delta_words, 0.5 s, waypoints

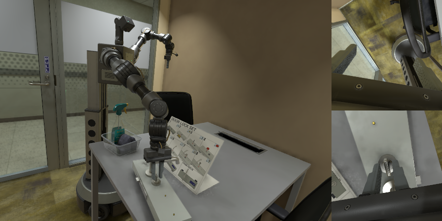R 11 465 640, 7 98 -16, -91 0 -41, 22. L 22 30 1853, 0 100 0, -4 0 -100, 110. Base. Camera 1313, 3 26 97, 99 -10 0

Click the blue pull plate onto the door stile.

R left 29 up 122 away 31 tipaway 7 cw 27 tipright 9 open 24 L right 0 B500500500
